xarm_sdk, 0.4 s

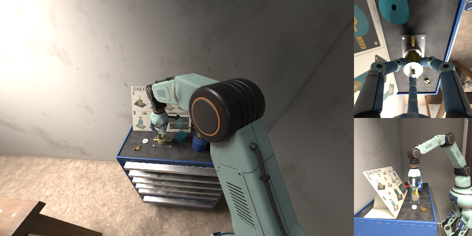R 521 195 95, 0 0 -100, -70 72 0, 34, tips 0 -24 146, 22 12 146, -23 13 146. Base. Camera 55 194 589, 75 -14 -65, -18 -98 0
arm.set_servo_cartesian([521.4, 195.1, 94.7, -179.9, -0.2, -135.7])
arm.set_gripper_position(203)
arm.move_thumb(0.0, -23.6, 146.2)
arm.move_index(21.8, 12.2, 146.2)
arm.move_middle(-22.9, 12.8, 146.0)
base.move(0.0, 0.0, 0.0)

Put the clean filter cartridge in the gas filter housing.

arm.set_servo_cartesian([521.4, 195.2, 71.5, -179.8, 0.0, -135.7])
arm.set_gripper_position(116)
arm.move_thumb(0.0, -13.6, 142.5)
arm.move_index(8.1, 5.0, 140.3)
arm.move_middle(-9.9, 5.2, 140.3)
base.move(0.1, 0.0, 0.0)
